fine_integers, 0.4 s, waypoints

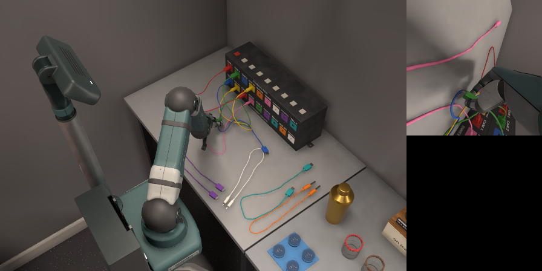R 530 416 29, 82 -2 -57, -12 97 -20, 2, tips 15 33 124, 16 57 125, 6 44 72. Base. Camera -115 -640 1497, 29 55 -78, 84 -54 -6
53022,41639,2860,-2431,21658,-1530,219,1539,3332,12420,1601,5731,12532,601,4371,7182,0,0,0

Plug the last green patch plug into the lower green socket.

52985,41567,3045,-2438,21661,-1520,0,1543,4083,12231,1682,5195,12366,602,4373,6851,2,0,0
